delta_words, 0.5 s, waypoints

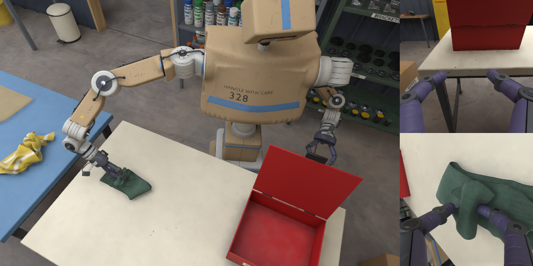R -324 984 496, 65 70 -30, -63 72 29, 31, tips 0 -24 146, 0 23 147. L 518 951 560, -41 17 -90, -91 -1 41, 58, tips 0 38 146, 0 -37 147. Base. Camera 1025, 1 80 60, 100 -1 0

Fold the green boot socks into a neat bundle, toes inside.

R left 39 up 31 away 16 tipaway 2 tipleft 4 open 6t500498500i500503500 L right 0 tipaway 0 open 1t500501500i500499500 B500500500
